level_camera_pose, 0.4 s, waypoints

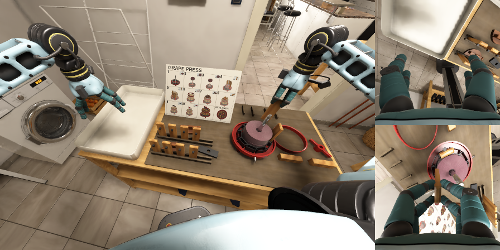R 380 350 401, -1 100 0, -58 -1 -82, 6, tips 19 -11 131, 19 12 131, -19 11 131, -19 -12 130. L -314 332 335, 0 100 0, 97 0 25, 112, tips 19 66 131, 19 -66 131, -19 -66 131, -19 66 131. Base. Camera 1461, 0 79 62, 100 0 0
R595587350499600500442499418006t500500500i500500500m500500500r500500500 L422583334500600500597500525112t500500500i500500500m500500500r500500500 B500500500

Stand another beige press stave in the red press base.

R608596349500600500410500457000t500512495i500481490m500482491r500517492
